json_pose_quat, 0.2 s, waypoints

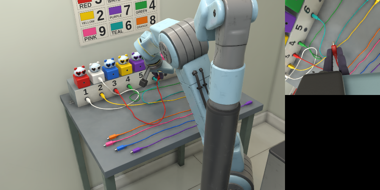R 545 -53 126, 33 -37 -87, -74 -68 1, 11. Base. Camera -337 468 666, 76 -39 -52, -48 -88 -5
{"arm": {"position": [0.545, -0.053, 0.126], "rotation": [0.108, 0.885, -0.387, 0.235], "gripper": 0.011}, "base": [0.000, 0.000, 0.000]}

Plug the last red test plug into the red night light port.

{"arm": {"position": [0.564, 0.006, 0.134], "rotation": [0.082, 0.917, -0.305, 0.245], "gripper": 0.000}}
